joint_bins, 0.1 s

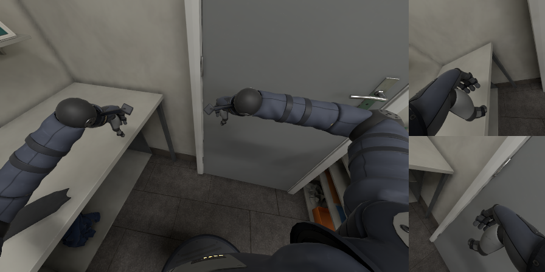R joints 74 55 -76 122 39 -76 69, 550 -198 516, 18 0 -98, 98 0 18, 31, tips 15 24 124, 21 70 125, 4 70 125, -12 70 121, -28 73 109. L joints 53 40 -45 113 34 -88 48, 586 189 521, 13 0 -99, -99 1 -13, 44, tips 15 -17 124, 21 -76 125, 4 -77 125, -12 -77 122, -28 -79 109. Torso joints 632. Base. Head -14 49. Camera 125 -20 923, 64 -16 -75, -25 -97 0

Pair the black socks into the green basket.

128 129 128 129 128 128 128 82 128 128 128 128 128 128 128 128 128 128 128 128 128 128 128 128 128 128 129 128 128 128 117 128 128 128 128 128 128 128 128 128 128 128 128 128 128 128 128 134 128 138 128 128
